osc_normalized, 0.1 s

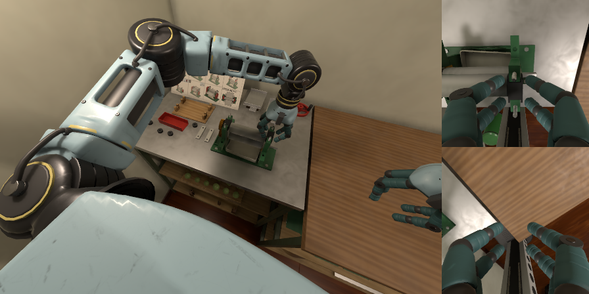R 371 -266 214, 0 0 -100, -51 -86 0, 32, tips 19 -24 131, 19 24 131, -19 24 131, -19 -25 131. L 490 34 155, -1 2 -100, 9 -100 -2, 28, tips 19 21 131, 19 -23 131, -19 -22 131, -19 22 131. Base. Head 29 56. Camera 116 32 558, 49 27 -83, 48 -88 0

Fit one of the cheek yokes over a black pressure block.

[0.000, 0.000, 0.000, 0.000, 0.000, 0.000, 0.43, 0.000, 0.000, 0.000, 0.000, 0.000, 0.000, 0.000, 0.000, 0.000, 0.000, 0.000, 0.000, 0.000, 0.000, 0.000, 0.000, 0.000, 0.000, 0.41, 0.000, 0.000, 0.000, 0.000, 0.000, 0.000, 0.000, 0.000, 0.000, 0.000, 0.000, 0.000, 0.000, 0.000, 0.000, 0.000, 0.000]
